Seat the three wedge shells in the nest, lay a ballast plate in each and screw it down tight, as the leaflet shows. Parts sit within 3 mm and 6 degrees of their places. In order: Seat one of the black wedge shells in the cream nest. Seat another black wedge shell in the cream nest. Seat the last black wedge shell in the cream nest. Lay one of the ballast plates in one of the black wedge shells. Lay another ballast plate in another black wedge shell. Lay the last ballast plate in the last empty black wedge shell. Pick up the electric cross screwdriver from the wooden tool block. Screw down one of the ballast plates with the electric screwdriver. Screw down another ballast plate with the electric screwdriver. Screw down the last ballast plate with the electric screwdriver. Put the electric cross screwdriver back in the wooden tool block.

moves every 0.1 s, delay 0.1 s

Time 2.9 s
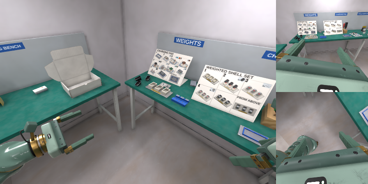C534 R578583294493591540593491536110e634549225 L449590326576506564561525425110e386593222 E516535

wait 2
B502501500
B505502500
B507502499
R500500501 B509503499
B511504499
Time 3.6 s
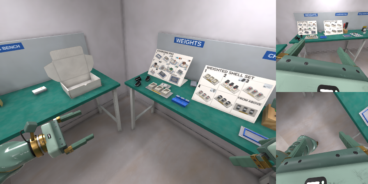C534 R578583294493591540593491536110e635549225 L449590326576506564561525425110e386593221 E516535

B512505499
B515506499
B517506499
B519507499
B521508498
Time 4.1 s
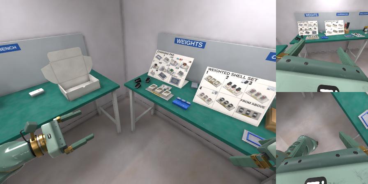C534 R578583294493591540593491536110e635549224 L449590326576506564561525425110e386593221 E516535

B523508498
B524509498
B526510498
B528510498
B529511498
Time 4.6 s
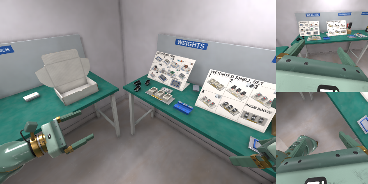C534 R578583294493591540593491536110e635549224 L449590326576506564561525425110e386593220 E516535

B530511498
B531512497
B533512497
B534512498
B535513498
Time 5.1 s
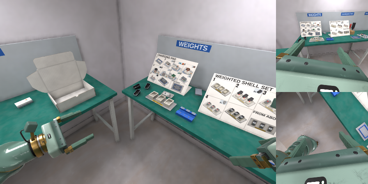C534 R578583294493591540593491536110e635549224 L449590326576506564561525425110e386593220 E516535

B535513497
B536513497
B537514497
B537514497
B537514497
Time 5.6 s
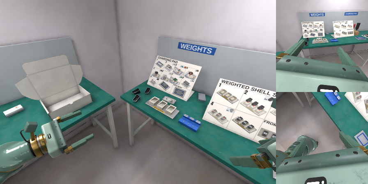C534 R578583294493591540593491536110e635549224 L449590326576506564561525425110e386593219 E516535

L500499499 B537514497
B537514497
B538514497
B538514497
B537513497
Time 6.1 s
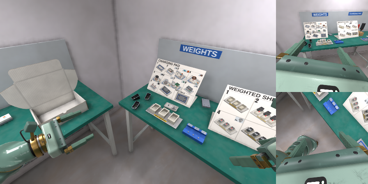C534 R578583294493591540593491536110e635549223 L449590326576506564561525425110e386593219 E516535

B536513498
B535513498
B535513497
B534513497
B533512497
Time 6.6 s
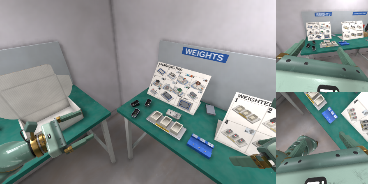C534 R578583294493591540593491536110e635549224 L449590326576506564561525425110e386593220 E516535

B532512498
B531512498
B529511498
B528510498
B526510498
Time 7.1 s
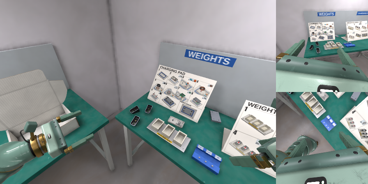C534 R578583294493591540593491536110e635549224 L449590326576507564561525425110e386593220 E516535

B525509498
B523508498
B521508498
B519507498
B518506499
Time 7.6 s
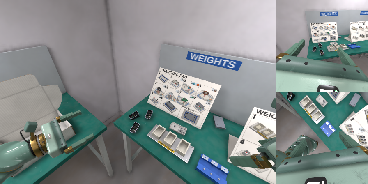C534 R578583294493591540593491536110e634549224 L449590326576507564561525425110e386593220 E516535

B516506499
B513505499
B511504499
B509504499
B507503499
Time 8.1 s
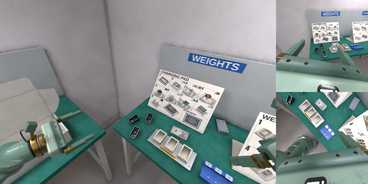C534 R578583294493591540593491536110e635549225 L449590326576506564561525425110e386593221 E516535

B505502500
hold
hold
hold
R500502500 L500502500
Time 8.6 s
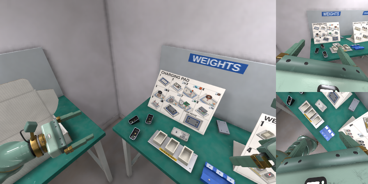C534 R578583294493591540593491536110e634549226 L449590326576506564561525425110e386593222 E516535

R500509501e500513502 L500509501e503510500
R500517500e501525504 L500517500e505519499
R500522500e501530505 L500522500e505523499
R500521500e501527504 L500521500e505523499
R500516500e501522504 L500515499e505519499
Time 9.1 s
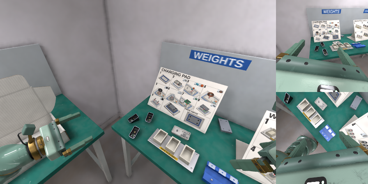C534 R578583291493591540593491536110e634550224 L448591324576507564561525425110e387593219 E516535

R500507499e500513502 L500507499e504511499
L500501499e503504499
hold
hold
hold
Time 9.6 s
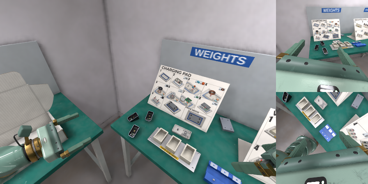C534 R577582290493591540593491536110e634553224 L448590323576506564561525425110e389594217 E516535

E495501
E474505
E443512
E409519
E385524
E376525
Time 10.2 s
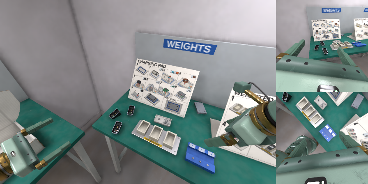C537 R559581308483591537581491558110e631552259 L426589307557506582578525443110e395593190 E501538

E385523
E410518
E446511
hold
hold
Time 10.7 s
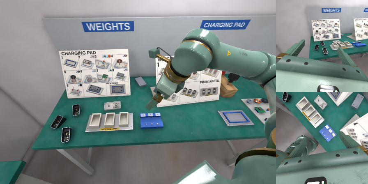C543 R513579329467591524542491590110e600549320 L398587262510506599596525488110e428591145 E472544

hold
hold
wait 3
L500498502501500499500
L501493508504500498500e496504505
L502487515508500496500e492507509
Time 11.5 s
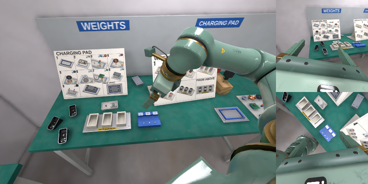C543 R512579329467591524541491591110e598549322 L397586262509505599597524490110e429591145 E471544

L503482521511499494500e489510514
L503478527514498491500e486513519
L503475532515498489500e483514524
L503475535515498486500e480514529
L503477537513498484500e477513533
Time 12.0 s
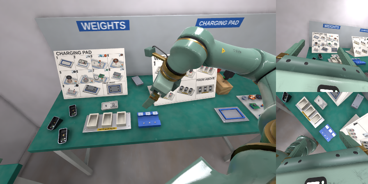C543 R512579329467591524541491591110e598549322 L398575276505481598599510497110e422597153 E471544

L504483540509498482500e474511536
L506490543504498481500e472507538
L509500545498498482500e471502540
L513511545492499484500e470498540
L517523543485499487500e469493539
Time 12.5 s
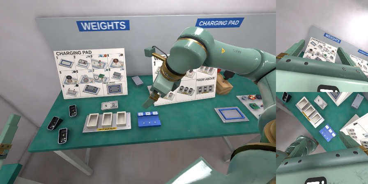C543 R512579329467591524541491591110e598549322 L402570299493472596597477500110e408602173 E471544

L520533538480500491500e469488537
L521542530475500495500e470483534
L519548520472501500500e471480531
L515551511471501504500e473478527
L509551502471501506500e476477524
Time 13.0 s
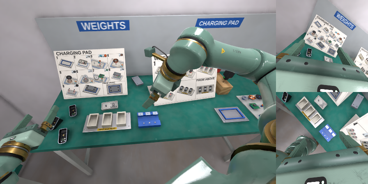C543 R512579329467591524541491591110e598549322 L412591316491513599595470512110e394597193 E471544

L503547494472500508500e479477520
L498542488475500509500e482479517
L495534486478500509500e486482513
L493527487482500508500e489485510
L494518489487500506500e492488508
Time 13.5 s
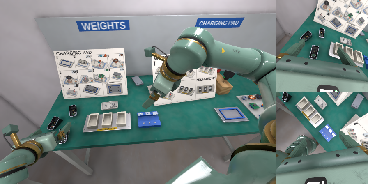C543 R512579329467591524541491591110e598550322 L412613311485554583597493522110e384586202 E471544

L496511492491500504500
L498505496
hold
hold
hold
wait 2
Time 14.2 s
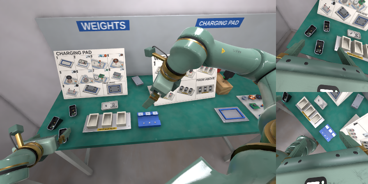C543 R512579329467591524541491591110e598549322 L410618309483561577598500522110e382583205 E471544

L500498500
hold
hold
L500501500500500500488
L499505502
L499511504500500500467
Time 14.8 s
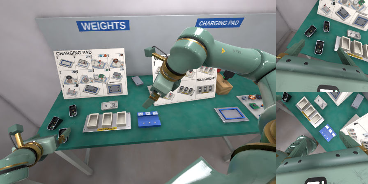C543 R512579329467591524541491591110e598549322 L410618309483561577598500522102e382583205 E471544

L498518507
L496525510500500500484
L496530511
L497531511
L498525509
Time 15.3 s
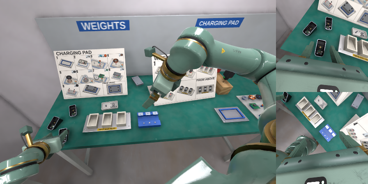C543 R512579329467591524541491591110e598549322 L408629314483562577598500522054e385587207 E471544

L499518506
L500510502
L500503500
hold
L500499500500500500460
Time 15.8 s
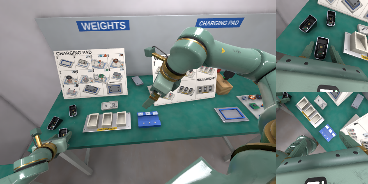C543 R512579329467591524541491591110e598549322 L408637317483562577598500522054e387590210 E471544

L500499500500500500460
L500499500500500500460
L500500499500500500490
L500500499500500500490
L500500500500500500490
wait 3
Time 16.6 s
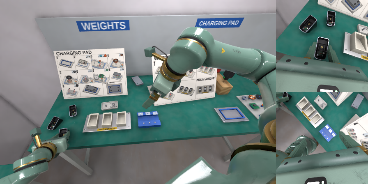C543 R512579329467591524541491591110e598549322 L408637317483561577598500522037e387590210 E471544

hold
L500490500
L501479500
L504466501
L510459504
L524464509497502499500
L540476515494503498500
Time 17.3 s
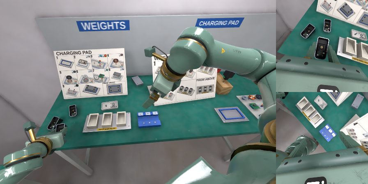C543 R512579329467591524541491591110e598549322 L410624317483561577598500522037e385586211 E471544

L549488518492503499500
L552496518492503499500
L553499518493503499500
R500499499 L553499518493503499500
L553498518493502499500
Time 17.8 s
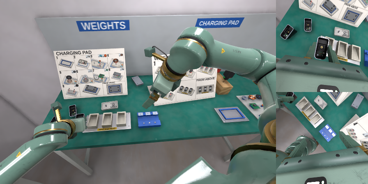C543 R512579329467591524541491591110e598549322 L435618326488571569599500516037e395589233 E471544

L553498518493503499500
L553498518493503499500
L552499517493503498500
L549500516493503498500
L544502514494503499500
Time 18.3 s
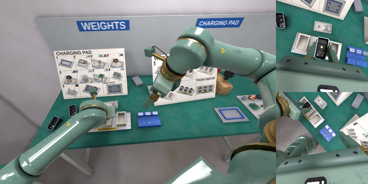C543 R512579329467591524541491591110e598549322 L463618336493580559599500511037e417589254 E471544

L530507509
L514512504499501499500
L504509501
hold
hold
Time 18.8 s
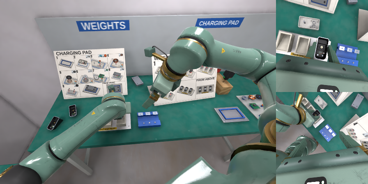C543 R512579329467591524541491591110e598549322 L477622341496584554600499509037e429587261 E471544

hold
hold
hold
L499500499
hold
L500500499
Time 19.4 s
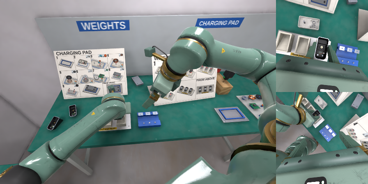C543 R512579329467591524541491591110e598549322 L476622341496584554600499508037e428587260 E471544

hold
hold
L501506499501500500500
L502513498502501499500
L501517498
L500517498
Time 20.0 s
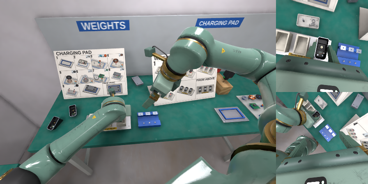C543 R511579329467591524541491591110e598549322 L477626340497583555600499508037e428588259 E471544

L500514499
L500509500500500500515
L500504499
L500501499
hold
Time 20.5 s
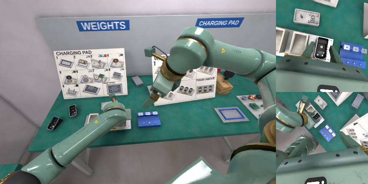C543 R511579329467591524541491591110e598549322 L477631340497583555600498508052e428590258 E471544

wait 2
L500491500e502501500
L499482500
L491474501502499500500
L479471502503497501500
L464480504505496502500
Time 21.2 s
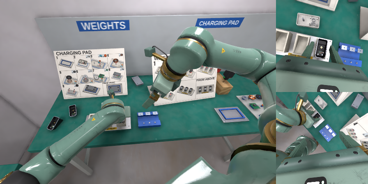C543 R511579329467591524541491591110e598549322 L475625340497582556600498508052e427589258 E471544

L454492506507495502500
L448498507508494502500
L448500506508494502500
L448500505509495502500
L449500505509495502500
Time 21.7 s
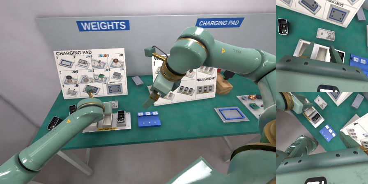C543 R512579329467591524541491591110e598549322 L451619343488575565598500518052e412588252 E471544

L448500505508494502500
L448500506508494503500
L448500506508494503500
L450500505508495502505
L454503505508495502500
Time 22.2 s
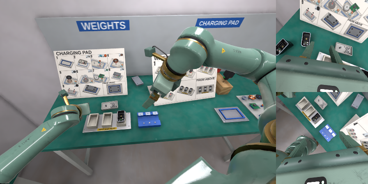C543 R512579329467591524541491591110e598549322 L423620347478563574596501528052e400586243 E471544

L460508506507496502503
L475512506504497501500
L489513504
L498508502
hold
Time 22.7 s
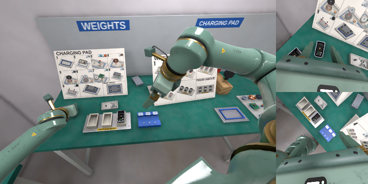C543 R512579329467591524541491591110e598549322 L406624350472556578594500534056e397586239 E471544

hold
hold
L501500500
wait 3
L499506501
L498513504500500500503
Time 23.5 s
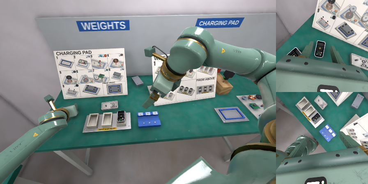C543 R512579329467591524541491591110e598549322 L406625350472556578594500534056e397586239 E471544

L498520506
L497523507500500500495
L498520506
L498514503500501500500
L500507501
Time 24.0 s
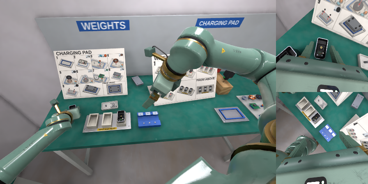C543 R512579329467591524541491591110e598549322 L405636354472556578594500534054e401588242 E471544

hold
hold
L499499500500500500460
L499499500500500500460
L500499499500500500460
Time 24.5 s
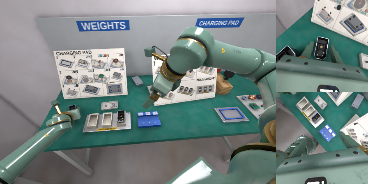C543 R511579329467591524541491591110e598549322 L404637354473556578594500533039e402588243 E471544

L501500499500500500490
L500500500500499500490
L500500500500500500490
L500500500500500500500
hold
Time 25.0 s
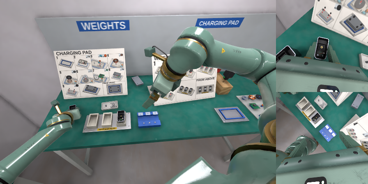C543 R511579329467591524541491591110e598549322 L404637354473556578594500533037e402588243 E471544

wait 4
L500492500
L500482500
L502468500
L507461498
L520464495497503499500
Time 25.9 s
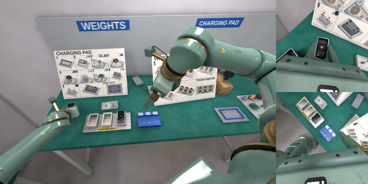C543 R512579329467591524541491591110e598549322 L405630354472556578594500534037e400586242 E471544

L534472491493505498500
L545484488491506498500
L551494487491507498500
L553498486491508498500
L552499485491507498500
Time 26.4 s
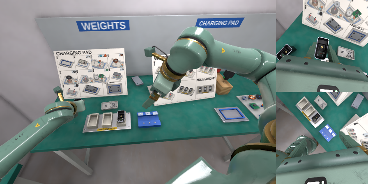C543 R512579329467591524541491591110e598549322 L423618349481565573597501525037e399583245 E471544

L552499485491507498500
L552500485491507498500
L549501486491507498500
L543504488492507498500
L528508492495504499500
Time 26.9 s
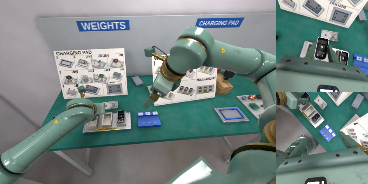C543 R511579329467591524541491591110e598549322 L450618341492577564599501512037e408585251 E471544

L513512496
L504509499
hold
hold
L500499499
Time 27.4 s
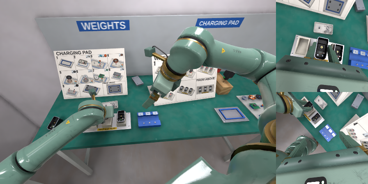C543 R511579329467591524541491591110e598549322 L458622339495580560600500509037e412586253 E471544

L500500499
L500506499500501499500e501505496
L500512499
L500516498501501499500
L500516498
L500513499
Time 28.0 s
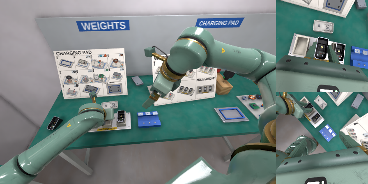C543 R512579329467591524541491591110e598549322 L458626339496579561600499507037e412589251 E471544

L500509499500500499515
L500505499
L499502500500500500500
hold
L500499500
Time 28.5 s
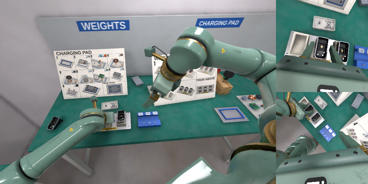C543 R512579329467591524541491591110e598549322 L458631338497579561600498507052e412590250 E471544

hold
hold
L500490499
L498481499
L488474498501502500500
L477472497503504500500
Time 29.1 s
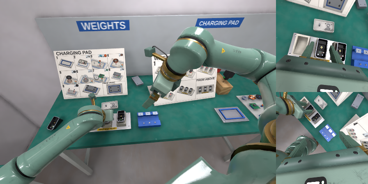C543 R511579329467591524541491591110e598549322 L457626338498579561600498507052e411589250 E471544

L463480495504506500500
L453493493505507499500
L449499493506507499500
L448500493507508500500
L449500493506508500500
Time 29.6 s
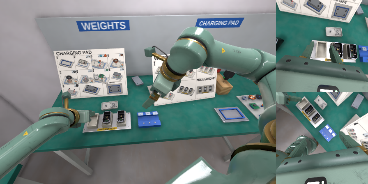C543 R512579329467591524541491591110e598549322 L435619335505573568600497495052e394583239 E471544

L449501492506508499500
L449501492506508499500e478487468
L452500492506507499500
L465500494505505500500
L479499497503504500500
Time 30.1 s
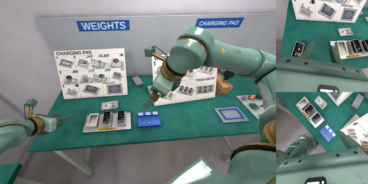C543 R512579329467591524541491591110e599549322 L408619331516565574598498481052e381576222 E471544

L486500498502503500500
L486500498502502500500
L486500497501502500500
L491499499501503500500e493483501
L491499499502503500500e487462509
